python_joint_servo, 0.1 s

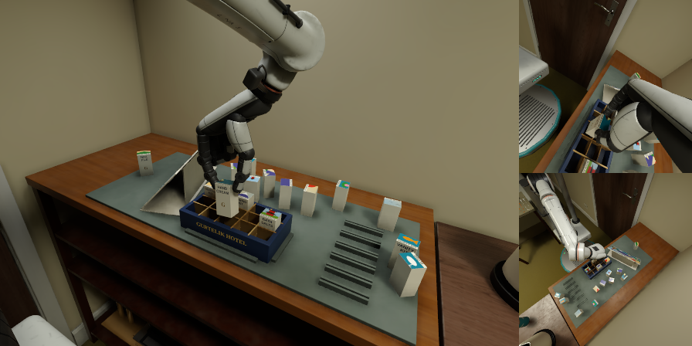R joints 10 10 100 -2 100 -135, 501 15 146, -12 -13 -98, -1 99 -13, 18, tips 21 39 176, 21 93 178, 10 64 89, -15 60 80, -31 60 72. Torso joints 412. Base. Camera 80 -277 436, 79 40 -46, 47 -88 5
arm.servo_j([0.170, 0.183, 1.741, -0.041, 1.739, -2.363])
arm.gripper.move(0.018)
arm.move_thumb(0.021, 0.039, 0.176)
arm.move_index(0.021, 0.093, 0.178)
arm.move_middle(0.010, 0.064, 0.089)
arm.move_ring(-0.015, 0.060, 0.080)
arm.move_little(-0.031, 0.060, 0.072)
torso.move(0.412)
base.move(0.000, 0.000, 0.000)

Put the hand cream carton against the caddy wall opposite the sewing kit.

arm.servo_j([0.167, 0.194, 1.737, -0.048, 1.744, -2.367])
arm.gripper.move(0.003)
arm.move_thumb(0.022, 0.048, 0.174)
arm.move_index(0.023, 0.084, 0.176)
arm.move_middle(0.010, 0.065, 0.089)
arm.move_ring(-0.015, 0.061, 0.080)
